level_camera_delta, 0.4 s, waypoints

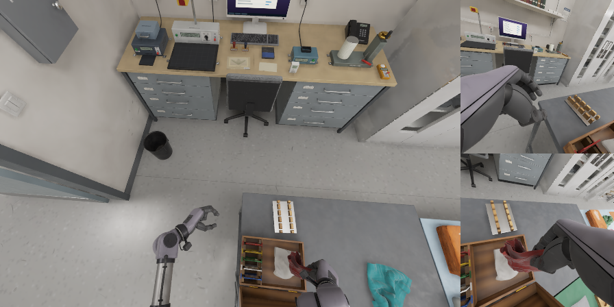R 303 813 -130, -21 96 -17, 75 27 61, 1, tips 13 36 125, 21 51 126, 5 52 125, -12 43 56, -28 41 51. L -68 828 57, 75 67 -4, -14 9 -99, 29, tips 15 -25 124, 22 -69 125, 5 -68 125, -11 -40 66, -27 -38 60. Base. Camera 1865, 0 91 41, 100 0 0

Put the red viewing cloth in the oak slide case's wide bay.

R500500500500500500499t504523491i499487495m500490495r500500501l500500500 L500500500500500500499t500500500i500500500m500500500r500500500l500500500 B466571515
